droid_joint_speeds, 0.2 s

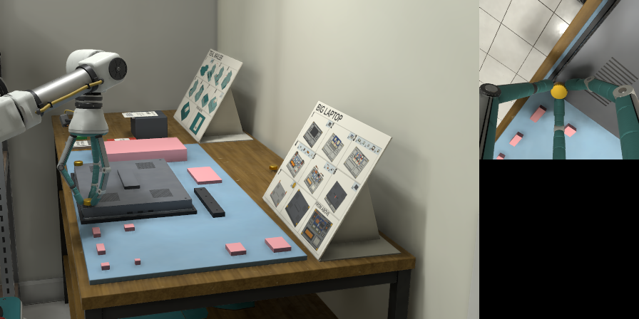R joints 108 98 -74 129 -83 112 -155, 327 -414 61, -6 -12 -99, 99 11 -8, 19, tips 0 -15 199, 13 8 200, -14 8 199. Torso joints 166. Base. Camera 228 -1886 553, 28 92 -27, 96 -29 1

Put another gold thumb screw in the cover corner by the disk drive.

[0.00, 0.00, 0.00, 0.00, 0.00, 0.00, 0.00, 0.88, 0.000, -0.015, 0.002, 0.022, 0.008, 0.005, -0.024, 0.016, 0.005, 0.000, 0.000, 0.000, 0.00]
